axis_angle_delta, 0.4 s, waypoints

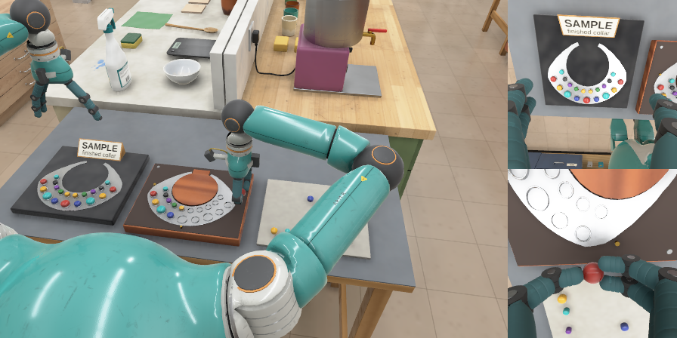R 447 -134 67, 0 0 -100, 100 2 0, 14, tips 0 -17 130, 12 14 131, -12 15 131. L 500 304 231, 0 0 -100, 0 -100 0, 126, tips 0 75 145, 12 -74 147, -12 -74 147. Base. Camera -207 -265 757, 73 11 -67, 15 -99 0

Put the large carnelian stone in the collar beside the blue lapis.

right position: -5.1 8.9 -0.2; rotation: 0.00 -0.01 -1.00 22.7; gripper: 1.2; thumb: 0.0 0.2 -0.1; index: 0.0 0.0 -0.1; middle: 0.0 -0.2 -0.1
left position: 0.0 0.0 0.0
base: 0.0 0.0 0.0
